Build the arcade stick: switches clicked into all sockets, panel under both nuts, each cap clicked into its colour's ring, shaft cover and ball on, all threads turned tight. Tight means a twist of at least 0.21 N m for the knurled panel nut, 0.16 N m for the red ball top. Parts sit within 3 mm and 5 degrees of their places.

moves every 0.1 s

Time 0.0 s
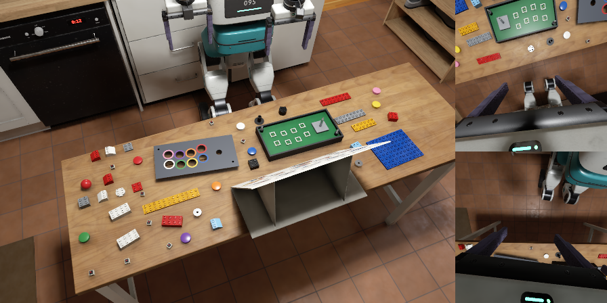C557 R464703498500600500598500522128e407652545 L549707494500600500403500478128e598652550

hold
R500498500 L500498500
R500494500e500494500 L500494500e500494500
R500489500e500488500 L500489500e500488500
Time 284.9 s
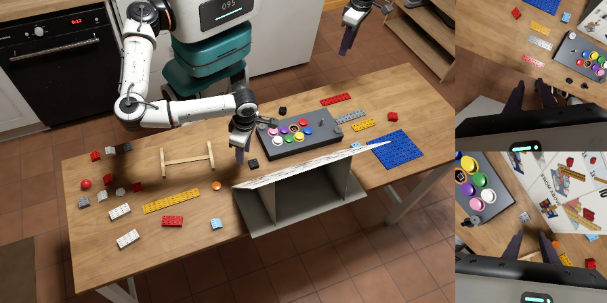C557 R507744402500600500462500407043e432676396 L602708494500600500439500420037e606655568

R457511463500495501500
R461515466500495501500
R470517474500496500500
R481518484500497500500
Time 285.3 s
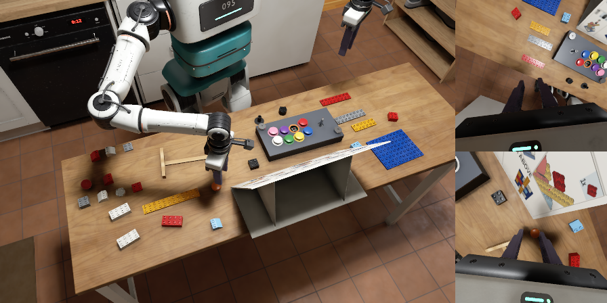C557 R490750388500600501469501405043e416676398 L602708494500600500439500420037e606655568

R491515492
R497507497
hold
R500500501499500500500
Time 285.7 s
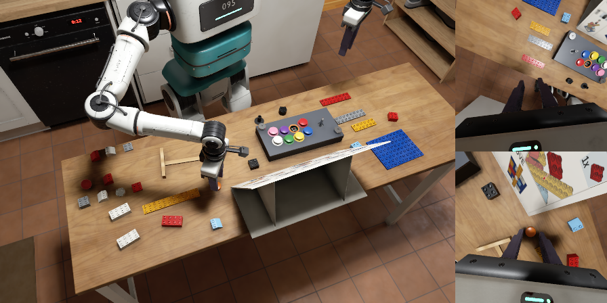C557 R488754385500600501470500405043e414677398 L602708494500600500439500420037e606655568

hold
hold
R501507500
R502514500
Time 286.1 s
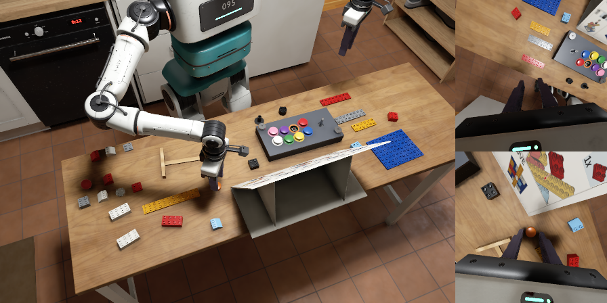C557 R488755386500600500470500405043e415677398 L602708494500600500439500420037e606655568

R501516501
R500514500
R500510500
R500506500
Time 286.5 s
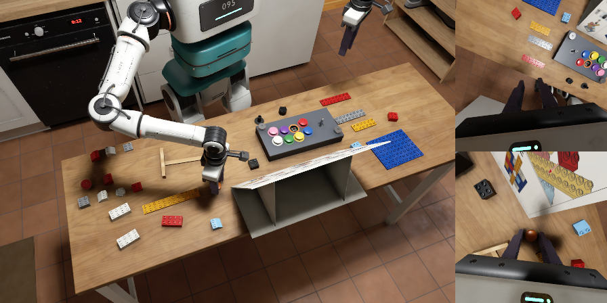C557 R488761386500600500470500404043e416680399 L602708494500600500439500420037e606655568

R500503500
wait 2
R500500500500500500460
R500500500500500500460
R500500500500500500460
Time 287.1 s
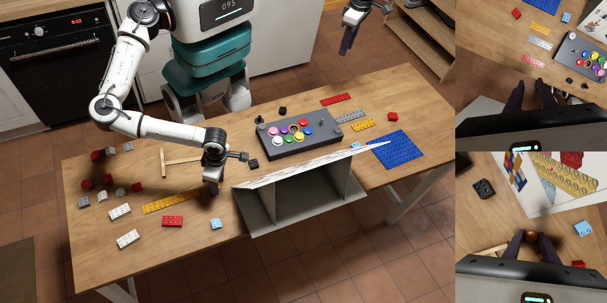C557 R488762386500600500470500404043e416680399 L602708494500600500439500420037e606655568

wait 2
R500500500500500500490
R500500500500500500490
R500499500500500500490
hold
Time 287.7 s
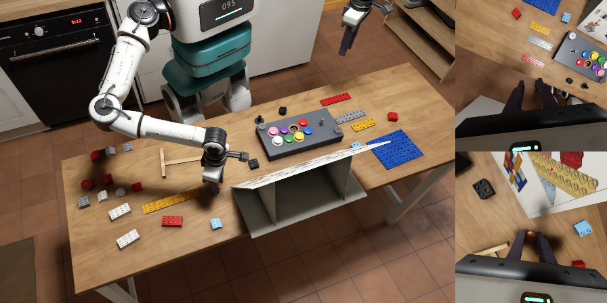C557 R488762386500600500470500404031e416680399 L602708494500600500439500420037e606655568

R500500500
hold
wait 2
R500485500
R502470501500499500500
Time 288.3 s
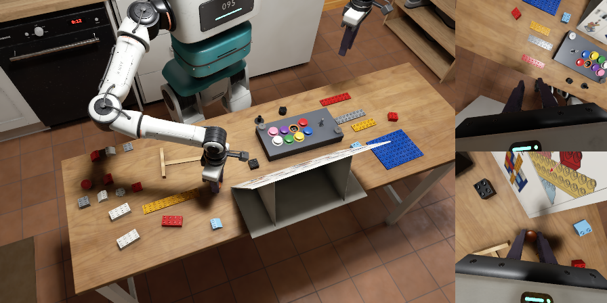C557 R488759386500600500470500404031e415679399 L602708494500600500439500420037e606655568

R511466509500496500500
R522470518501491501500
R534476527500484501500e532492492
R543480534500477500500
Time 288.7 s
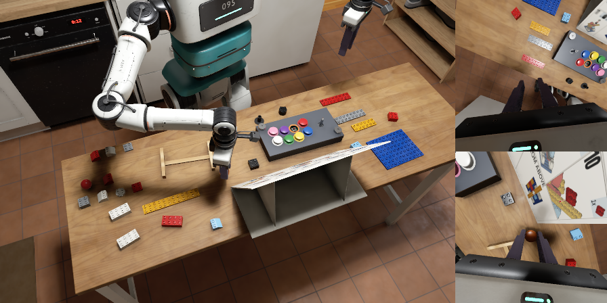C557 R498746393500600500484500401031e423675396 L602708494500600500439500420037e606655568

R546486537500474500500
R548490538501473500500
R548494538501472500500
R548497538500472500500
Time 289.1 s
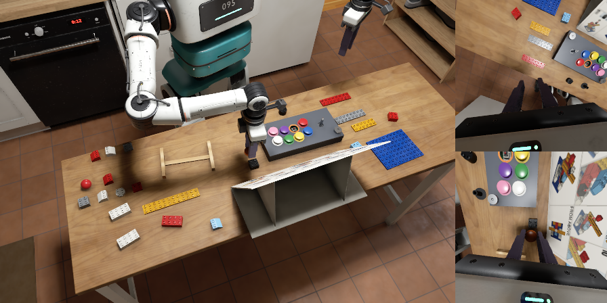C557 R518741410499600500526500403031e445674396 L602708494500600500439500420037e606655568

R548499538500472499500
R548500538500472499500
R548500538500472499500
R548500538500473499500
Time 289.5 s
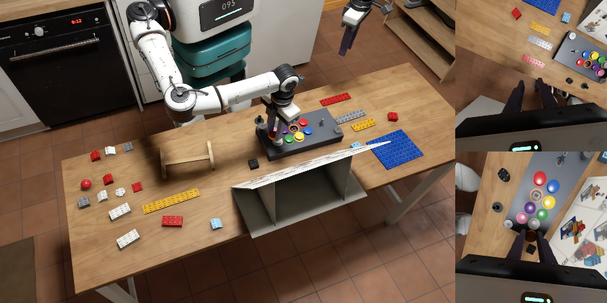C557 R540741427499600500565501424031e469674404 L602708494500600500439500420037e606655568

R545503536500474499500
R540506531500476499500
R529510522500482499500
R517513512500489499500
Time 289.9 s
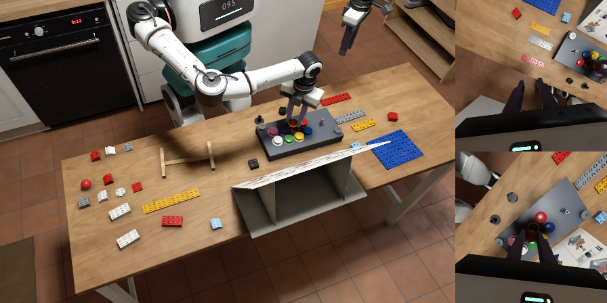C557 R557743441499600500587501451031e487674416 L602708494500600500439500420037e606655568

R507510505500495499500
R501504501
hold
hold
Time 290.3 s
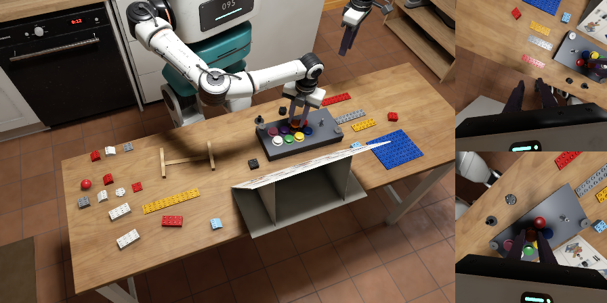C557 R558746442499600499589500455031e488675417 L602708494500600500439500420037e606655568

R500504499
R500508499
R500509499
R500508500
